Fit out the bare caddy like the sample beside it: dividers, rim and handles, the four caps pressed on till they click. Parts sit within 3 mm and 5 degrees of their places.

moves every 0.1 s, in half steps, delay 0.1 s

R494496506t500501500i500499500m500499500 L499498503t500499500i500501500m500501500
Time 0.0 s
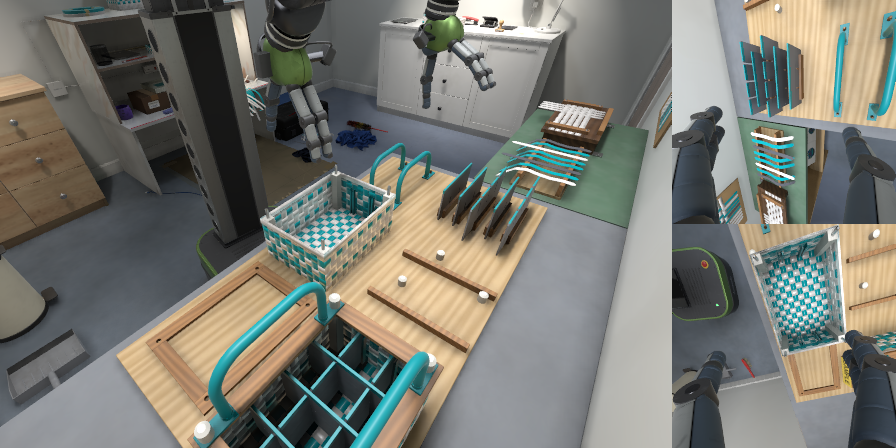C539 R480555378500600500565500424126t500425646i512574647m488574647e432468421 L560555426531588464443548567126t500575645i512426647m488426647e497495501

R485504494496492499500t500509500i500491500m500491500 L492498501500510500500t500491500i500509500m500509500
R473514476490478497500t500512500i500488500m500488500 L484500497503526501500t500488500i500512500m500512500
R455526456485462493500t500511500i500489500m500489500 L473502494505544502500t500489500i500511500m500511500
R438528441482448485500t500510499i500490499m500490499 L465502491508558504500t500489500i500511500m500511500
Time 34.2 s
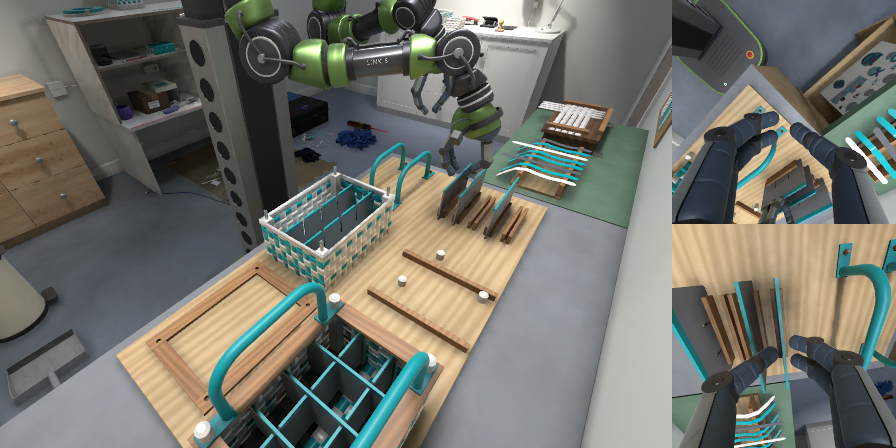C539 R565590405500599514423491563012t500485645i512514647m488514647e467532426 L560575463500600500600500503011t500515645i512486647m488486646e492539531

hold
hold
hold
Rt500504500i500495500m500495500
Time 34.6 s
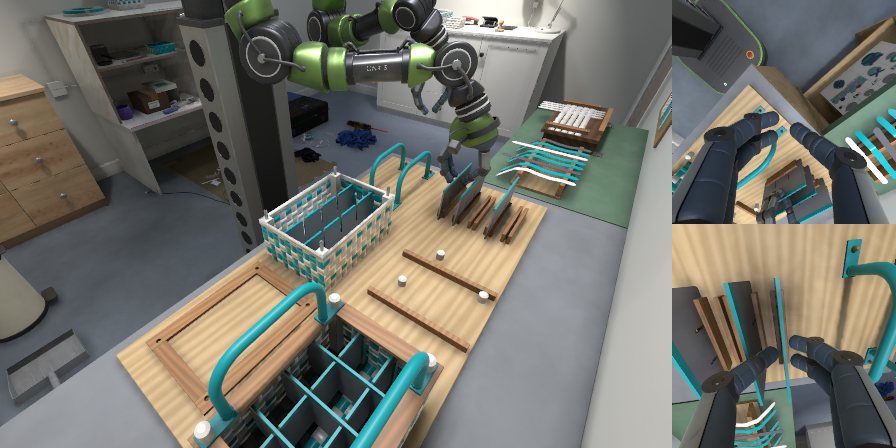C539 R565593405500599514423491563012t500485645i512514647m488514647e467532426 L560575463500600500600500503011t500515645i512486647m488486646e492539531

Rt500505500i500494500m500494500
Rt500505500i500494500m500494500
Rt500505500i500494499m500494499
R497496499t500505500i500495499m500495499
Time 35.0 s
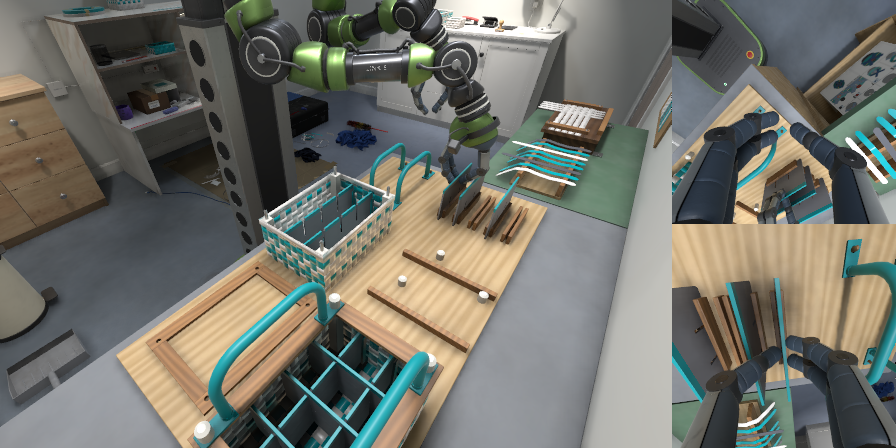C539 R565593405500599514423491563002t500490646i512509647m488509647e467532426 L560575463500600500600500503011t500515645i512486647m488486646e492539531

R497480499t500503499i500497499m500497499
R498460501t500508496i500493497m500493497
R496438501500502500500t500514492i500489494m500489494
R491424499500504500500t500515492i500487494m500487494
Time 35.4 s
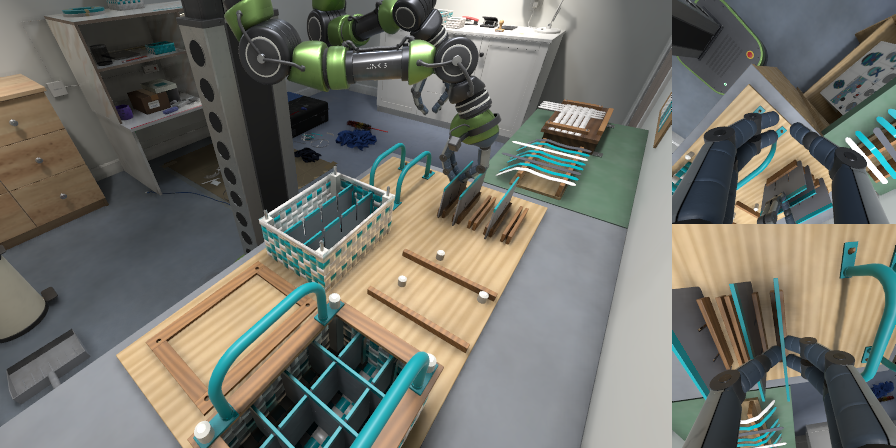C539 R565591405500599514423491563000t500491646i512508647m488508647e467532426 L560575463500600500600500503011t500515645i512486647m488486646e492539531

R475410494502512499500t500515492
R456400488502522499500
R436404480502532499500
R422416476503538501500t500514493
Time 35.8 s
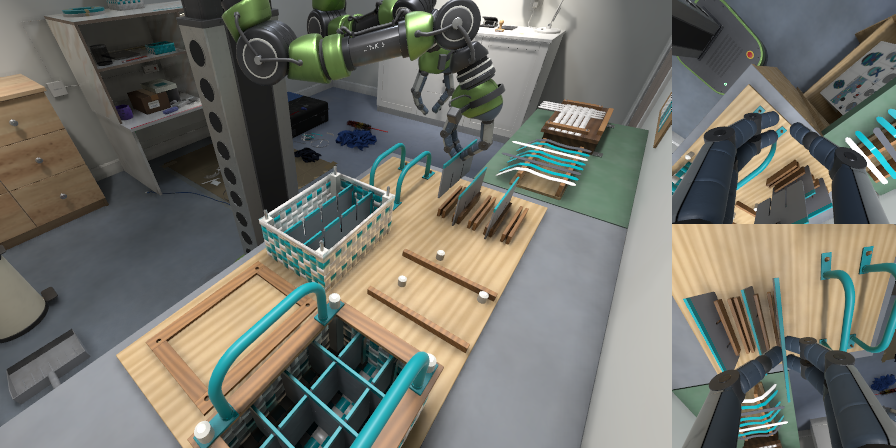C539 R562576404501599514427491568000t500492645i512507646m488507646e465533426 L560575463500600500600500503011t500515645i512486647m488486646e492539531

R416434471503542501500
R418448469503544501500
R419460466502544499500
R421466466502544499500
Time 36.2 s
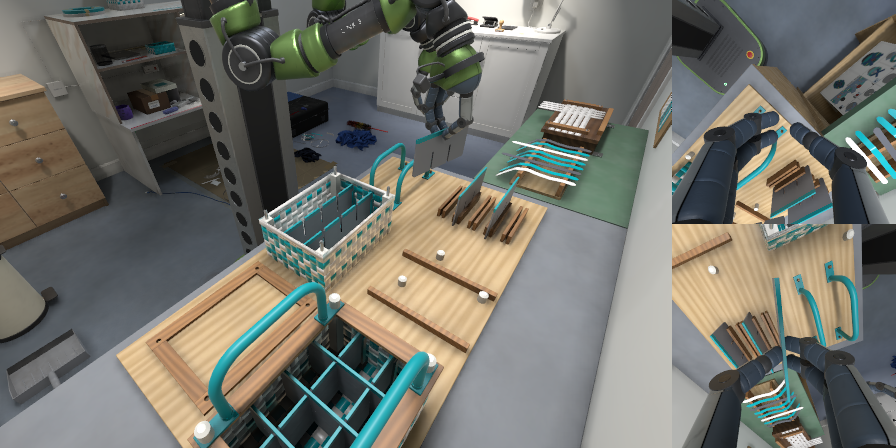C539 R547562399506599515449490585000t500492645i512507646m488507646e456536427 L559575463500600500600500503011t500515645i512486647m488486646e492539531

R420474464502544499500
R422478463502544499500
R422482463502544499500
R421486461500544500500
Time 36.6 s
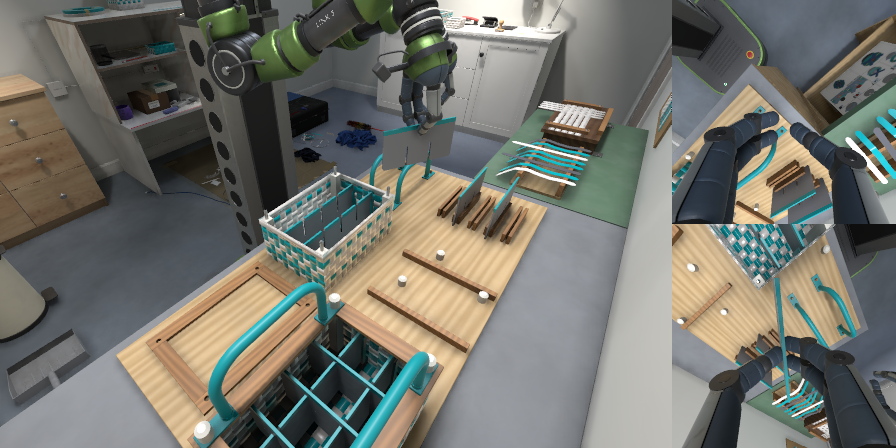C539 R533557392511598514473490596000t500492645i512507646m488507646e448538427 L559575463500600500600500503011t500515645i512486647m488486646e492539531

R424488463499544498500
R423490461499544498500
R423494461499544498500
R423496461500542500500
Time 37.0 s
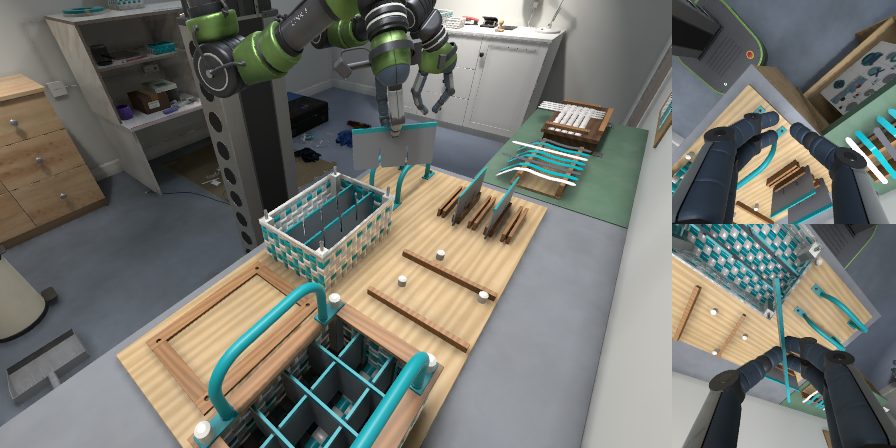C539 R521555386515598511497490599000t500492645i512507646m488507646e443539428 L559575463500600500600500503011t500515645i512486647m488486646e492539531

R423500461500542500500
R424500458499544498500
R423504459499544498500
R423506459499544498500
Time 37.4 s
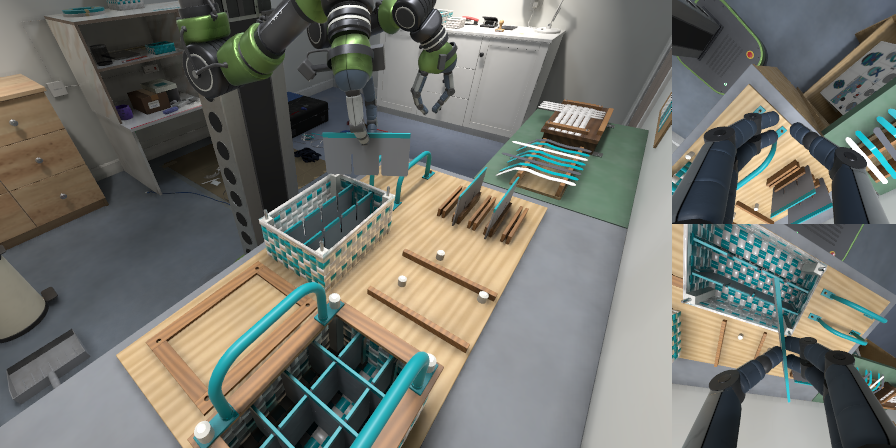C539 R508555378519598507523489597000t500492645i512507646m488507646e436540430 L559575463500600500600500503011t500515645i512486647m488486646e492539531

R421512459500544500500
R423516459498542501500
R426522462498540501500
R434528468497536499500
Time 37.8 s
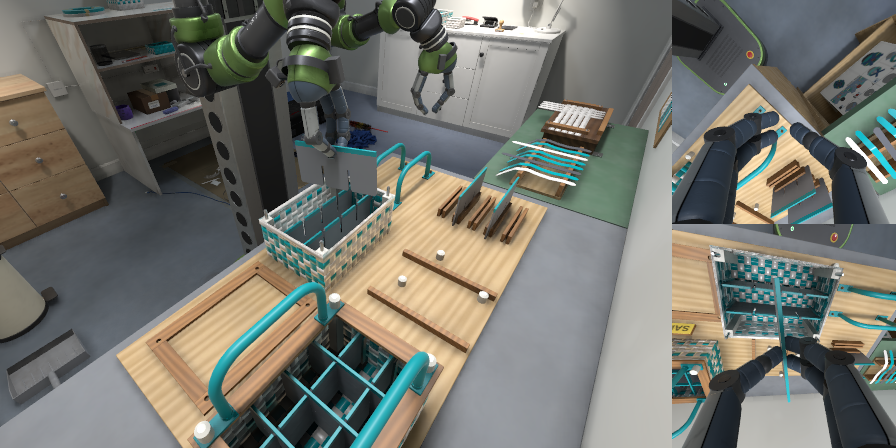C539 R495557370521598501548489587000t500492645i512507646m488507646e432540433 L559575463500600500600500503011t500515645i512486647m488486646e492539531

R452534478497524499500
R473534490500514500500
R489526498
R497516499
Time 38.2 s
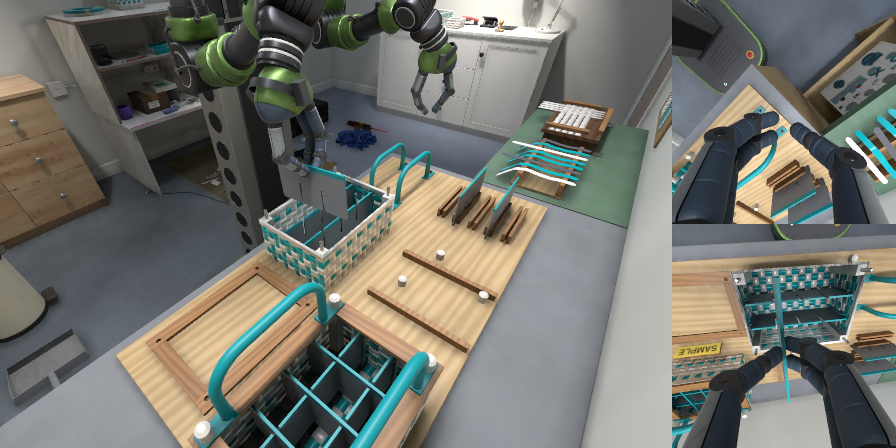C539 R485564365521598497562489578000t500492645i512507646m488507646e428540437 L559575463500600500600500503011t500515645i512486647m488486646e492539531

R500506500498500501500
R499502503
hold
hold
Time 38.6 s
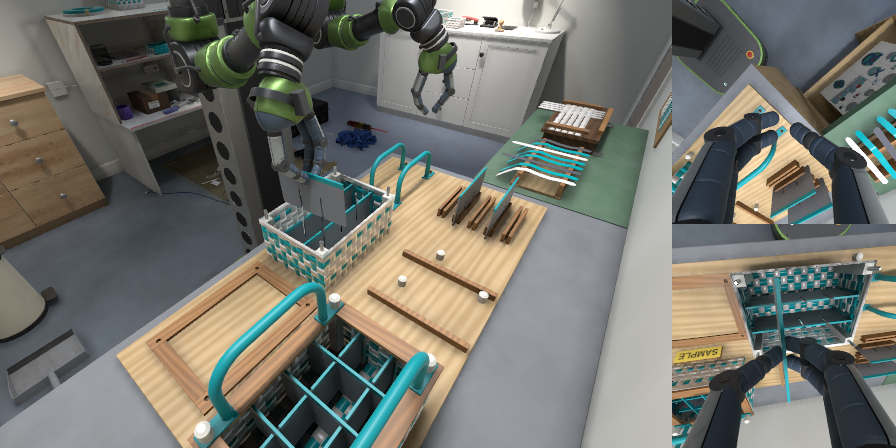C539 R485565365521598497562489577000t500492645i512507646m488507646e427540437 L560575463500600500600500503011t500515645i512486647m488486646e492539531

hold
hold
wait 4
R501502502502500499500
R501508502
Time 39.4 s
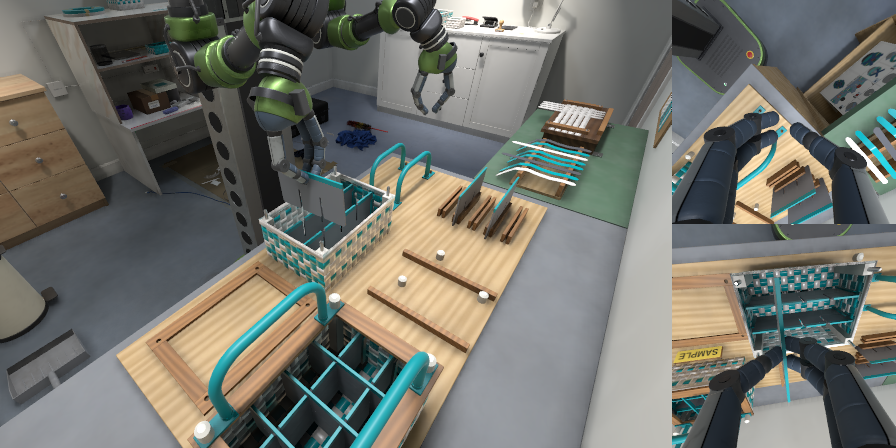C539 R485565365521598497562489578000t500492645i512507646m488507646e427540437 L559575463500600500600500503011t500515645i512486647m488486646e492539531

R500516500
R498520501
R497520503
R494518506
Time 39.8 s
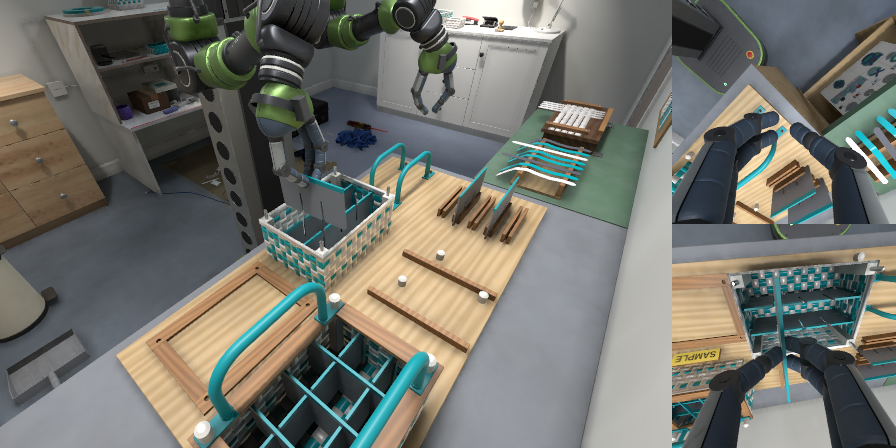C539 R486568365521598497562489577000t500492645i512507646m488507646e427540437 L559575463500600500600500503011t500515645i512486647m488486646e492539531

R492510507
R492504507
R495502504501500502500
R499504503504500505500
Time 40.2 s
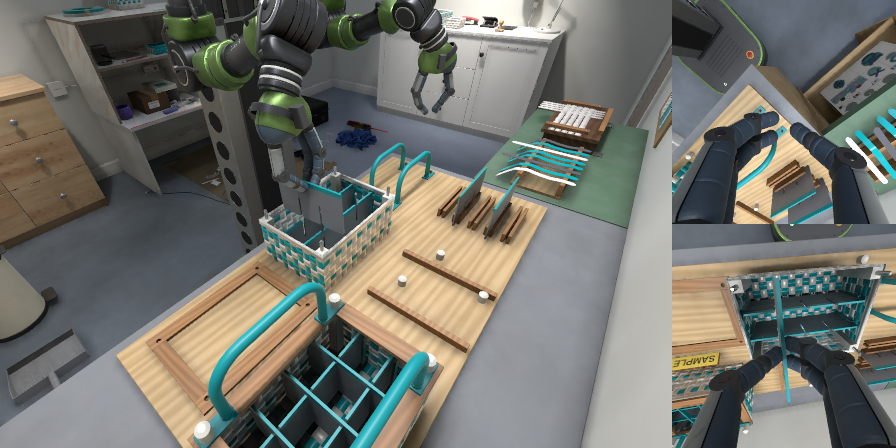C539 R484570366521598497562489577000t500492645i512507646m488507646e425540439 L559575463500600500600500503011t500515645i512486647m488486646e492539531

R504506499506500506500
R505508496507500508500
R505512496507500508500
R503518497
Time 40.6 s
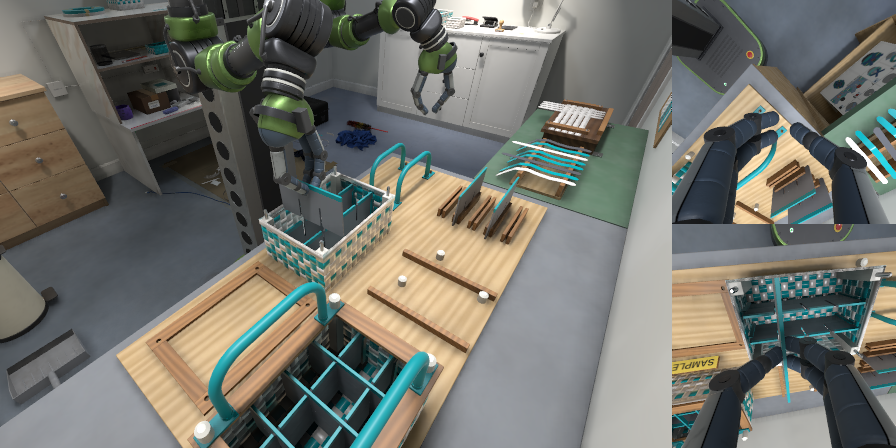C539 R485571366518598500563488577000t500492645i512507646m488507646e427540437 L559575463500600500600500503011t500515645i512486647m488486646e492539531

R502526499
R500534500
R500542500
R500548500
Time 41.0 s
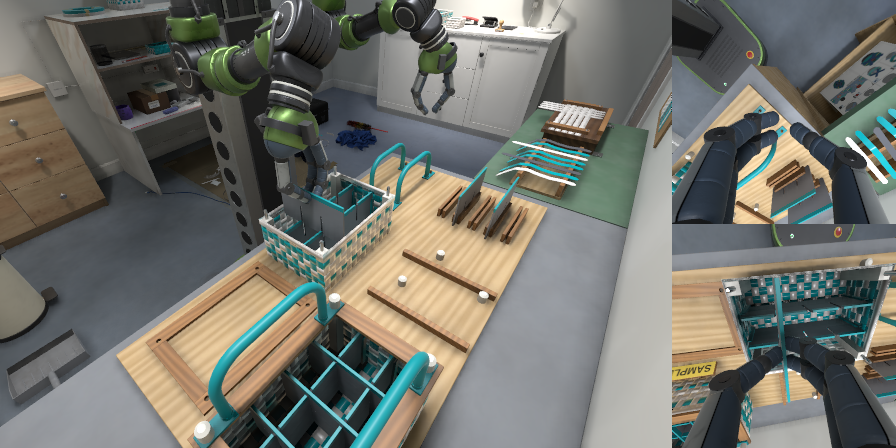C539 R486576365515599502563488577000t500492645i512507646m488507646e428540436 L559575463500600500600500503011t500515645i512486647m488486646e492539531

R500556500500500500500
R498560501
R499556503
R499548503
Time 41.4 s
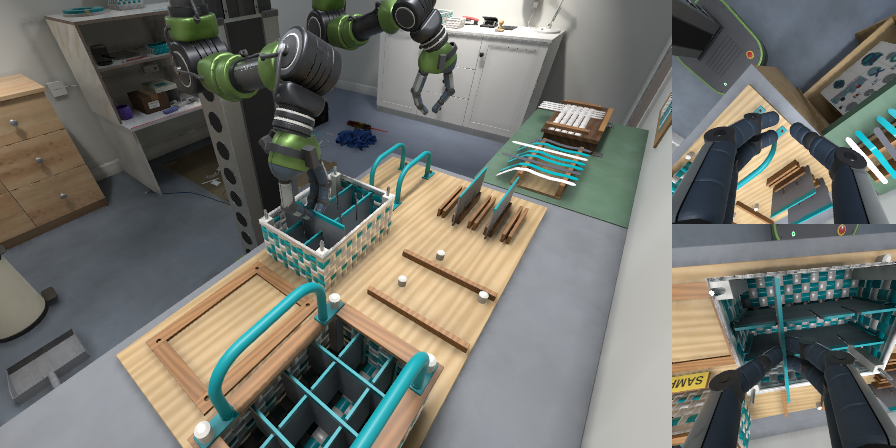C539 R486587365515599503563488577000t500492645i512507646m488507646e427540437 L559575463500600500600500503011t500515645i512486647m488486646e492539531

R499532503
R498518501
hold
R498502501
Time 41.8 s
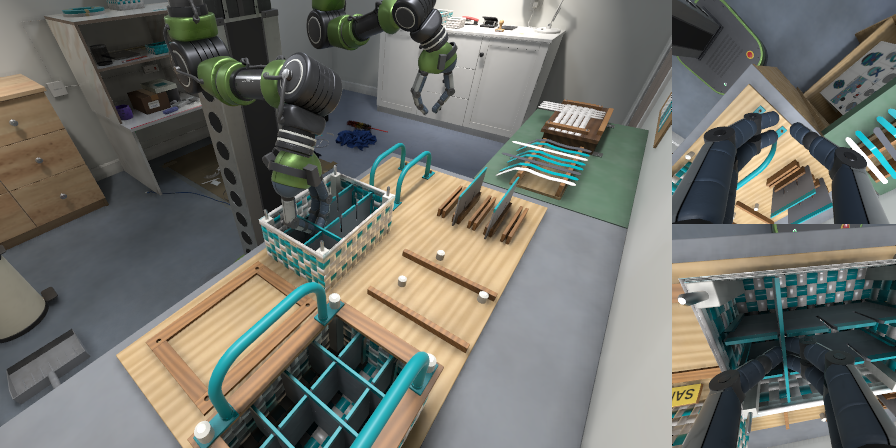C539 R486593365515599503563488577000t500492645i512507646m488507646e427540437 L559575463500600500600500503011t500515645i512486647m488486646e492539531

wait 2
Rt500507497i500493497m500493497
Rt500499500i500499500m500499500
Rt500498500i500502500m500502500
Rt500498500i500503500m500503500
Rt500497500i500504500m500504500
Rt500495500i500505500m500505500
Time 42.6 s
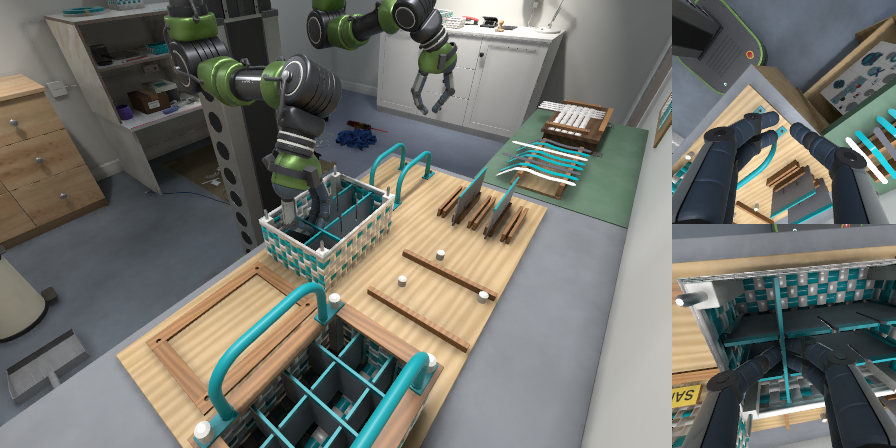C539 R486593365515599503563488577002t500490645i512509647m488509647e427540437 L559575463500600500600500503011t500515645i512486647m488486646e492539531

Rt500496500
Ri500503500
hold
Rm500501500
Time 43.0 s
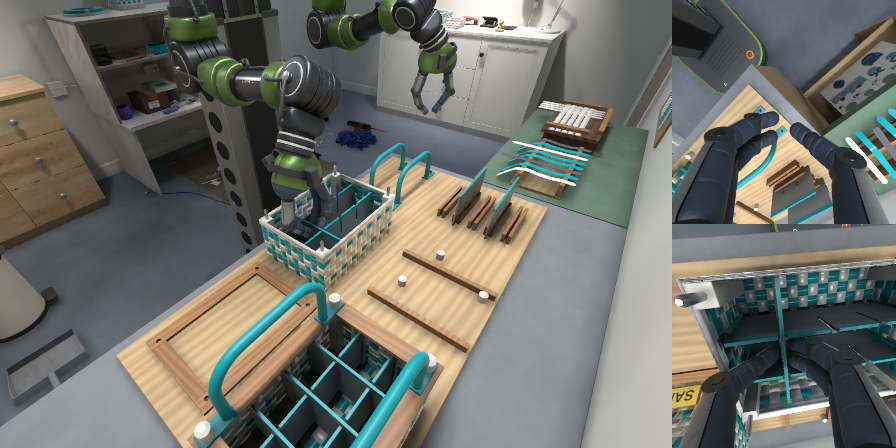C539 R486593365515599503563488577011t500485645i512513647m488513647e427540438 L559575463500600500600500503011t500515645i512486647m488486646e492539531

hold
hold
R499486503
R501464502
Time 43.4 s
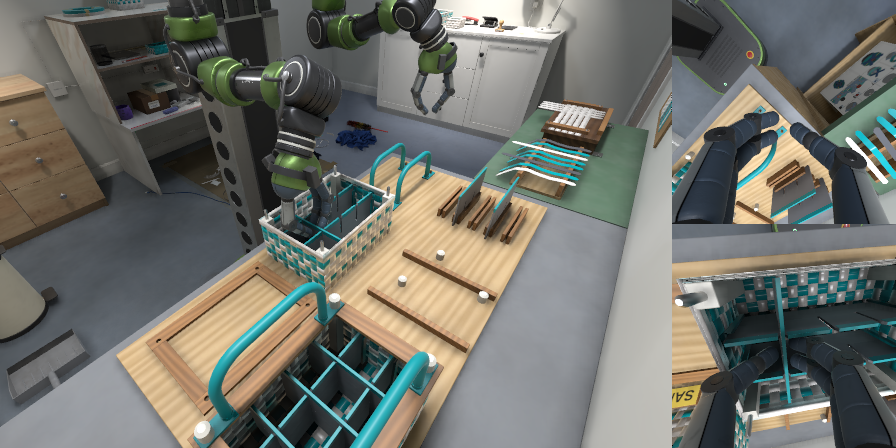C539 R486593365515599503563488577011t500485645i512514647m488514647e427540438 L559575463500600500600500503011t500515645i512486647m488486646e492539531

R513444508500492500500
R537434517499480498500
R567436528497464497500
R591444537496452495500
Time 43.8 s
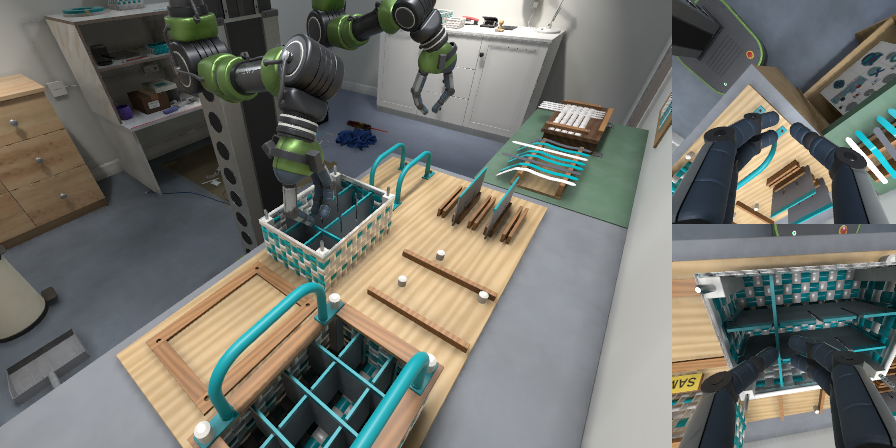C539 R490583367515599503557488581011t500485645i512514647m488514647e428540436 L559575463500600500600500503011t500515645i512486647m488486646e492539531

R606454544496444495500
R611464547498442494500
R615472547497440492500
R615478547497440492500
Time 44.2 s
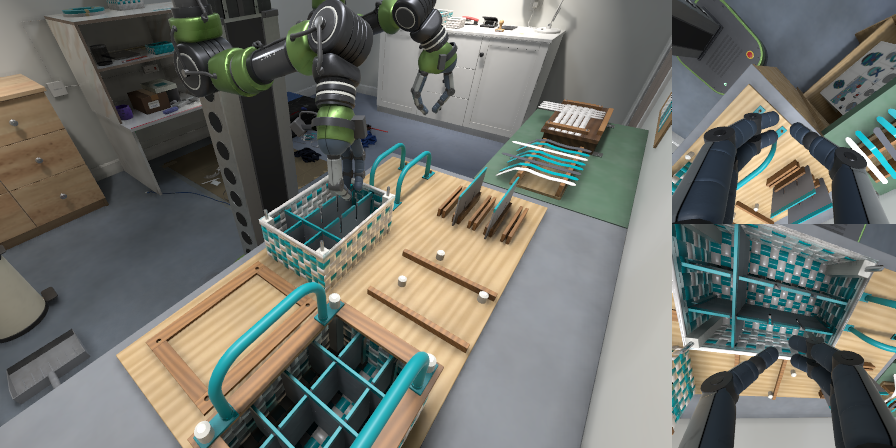C539 R508576374516598506527489596011t500485645i512514647m488514647e434540432 L559575463500600500600500503011t500515645i512486647m488486646e492539531

R615482547499440492500
R617486547499440492500
R617490547501438491500
R617494547501438491500
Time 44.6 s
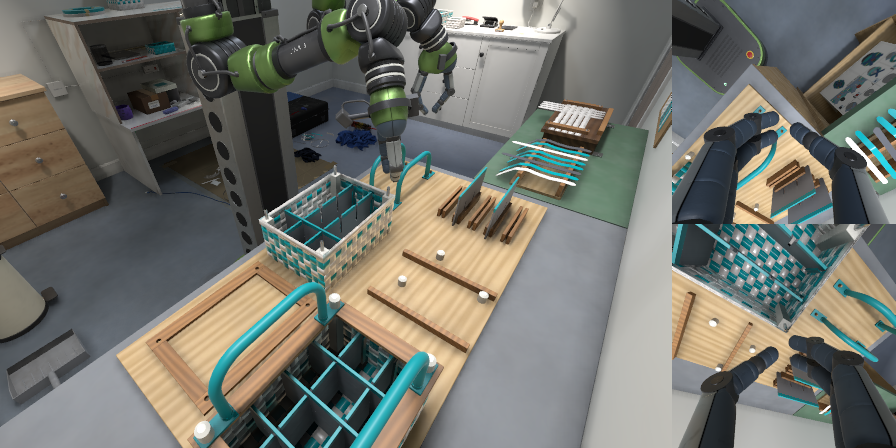C539 R529573382517598512490490599011t500485645i512514647m488514647e444539428 L559575463500600500600500503011t500515645i512486647m488486646e492539531

R617498547501438491500
R617502547501440491500
R617508547503440490500
R615514545504440492500
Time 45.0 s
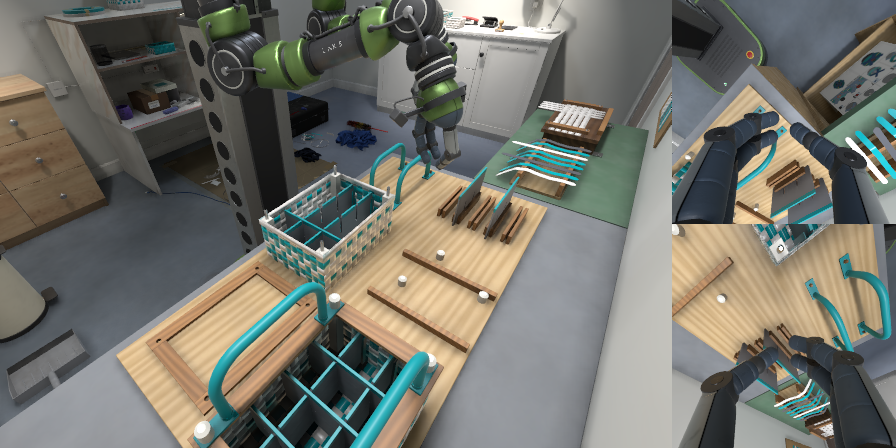C539 R548573390515597518458490590011t500485645i512514647m488514647e453537426 L559575463500600500600500503011t500515645i512486647m488486646e492539531

R608526544504444492500
R595538537504450492500
R570548527502464495500
R539550514502480495500
